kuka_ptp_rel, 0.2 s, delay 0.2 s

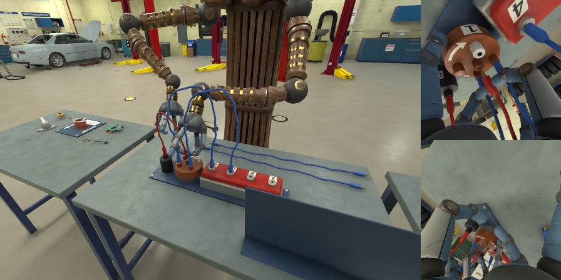R joints 59 89 -139 125 14 -46 -3, 576 -273 106, 50 13 -86, -33 94 -4, 27, tips 0 -23 163, 146 0 157, 0 23 163, -145 0 158. L joints 18 44 -83 92 8 -82 -21, 753 -77 133, 61 0 -79, 0 100 0, 10, tips 0 14 161, 115 0 177, 2 -15 161, -116 0 177. Torso joints 534. Base. Camera 1316 283 592, -79 -34 -51, -39 92 -2

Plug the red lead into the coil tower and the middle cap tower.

R: GRIP(26.4)
L: PTP_REL {A1 -0.03, A2 0.01, A3 0.02, A4 -0.06, A5 0.02, A6 0.02, A7 0.00}
L: GRIP(0.0)
